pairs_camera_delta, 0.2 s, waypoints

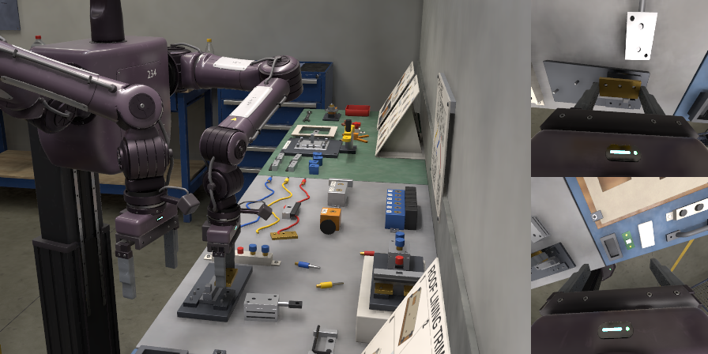R -192 165 1060, 0 95 31, -43 28 -86, 110. L -86 206 1353, 0 95 31, -18 31 -93, 72. Base. Camera 694, -1 -95 -31

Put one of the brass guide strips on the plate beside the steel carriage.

R: position x=+1 y=-1 z=+0 rotation rx=-0.1 ry=+0.0 rz=+0.0 | L: position x=-5 y=+17 z=-2 rotation rx=-0.2 ry=+1.5 rz=+0.2 grip=-10 | base forward=+0 left=+0 turn_left=+0.0
